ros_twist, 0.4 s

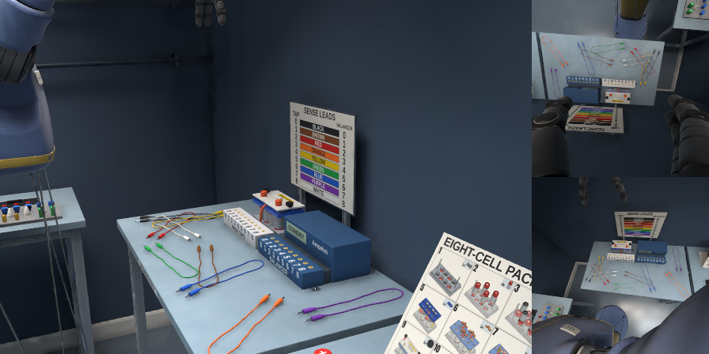R 685 -118 735, 0 0 -100, 0 100 0, 152, tips 0 -92 177, 15 90 178, -15 90 178. Base. Camera 89 -1854 690, 39 89 -25, 91 -41 -2

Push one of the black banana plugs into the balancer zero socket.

twist: {linear: {x: -0.014, y: 0.093, z: -0.167}, angular: {x: 0.00, y: 0.01, z: 0.47}}
gripper: {position: 0.128}
thumb: {thumb_x: 0.000, thumb_y: 0.038, thumb_z: -0.001}
index: {index_x: 0.000, index_y: -0.044, index_z: -0.001}
middle: {middle_x: 0.000, middle_y: -0.044, middle_z: -0.001}
cmd_vel: {linear: {x: 0.000, y: 0.000}, angular: {z: 0.000}}
